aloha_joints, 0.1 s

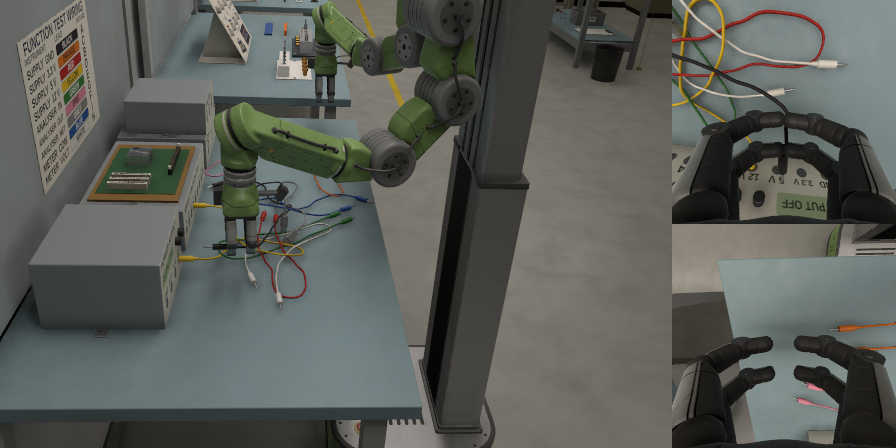R joints 64 -28 83 47 134 128 -20, 250 -545 94, 0 0 -100, -1 100 0, 20, tips 18 -18 131, 18 18 130, -18 18 130, -18 -18 130. L joints 19 -12 46 80 120 148 19, 447 319 86, 2 0 -100, -14 99 -1, 0, tips 18 6 131, 18 -7 131, -18 -7 130, -18 7 129. Torso joints 796. Base. Camera 354 1445 781, -7 -87 -49, -100 5 5
[0.328, -0.217, 0.808, 1.393, 2.102, 2.583, 0.332, 0.00, 0.018, 0.006, 0.131, 0.018, -0.007, 0.131, -0.018, -0.007, 0.130, -0.018, 0.007, 0.129, 1.116, -0.486, 1.448, 0.822, 2.341, 2.235, -0.353, 0.16, 0.018, -0.018, 0.131, 0.018, 0.018, 0.130, -0.018, 0.018, 0.130, -0.018, -0.018, 0.130, 0.796, 0.000, 0.000, 0.000]

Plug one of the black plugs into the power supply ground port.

[0.463, -0.107, 0.739, 1.306, 2.183, 2.470, 0.208, 0.00, 0.018, -0.014, 0.113, 0.018, 0.024, 0.102, -0.018, 0.021, 0.105, -0.018, -0.022, 0.105, 1.116, -0.487, 1.449, 0.823, 2.341, 2.235, -0.353, 0.16, 0.018, -0.018, 0.131, 0.018, 0.018, 0.130, -0.018, 0.018, 0.130, -0.018, -0.018, 0.130, 0.796, 0.000, 0.000, 0.000]
